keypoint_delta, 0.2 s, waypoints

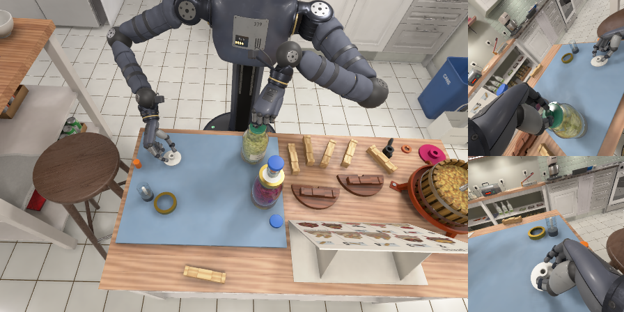R -204 830 515, 65 68 -35, -48 0 -88, 19, tips 15 23 124, 15 72 125, 6 44 74, -10 40 66, -22 39 60. L 109 658 539, 0 100 0, 49 0 87, 4, tips 15 -34 124, 15 -61 125, 7 -45 62, -10 -43 56, -22 -42 50. Base. Camera 874, 4 85 53, 100 -4 0

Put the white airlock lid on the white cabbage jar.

R502508500498500495503499506t500505500i500495500m500500499r500500500l501500499 L500527501498500495503500503t501485495i502515495m500500500r500500500l500500500 B500500500
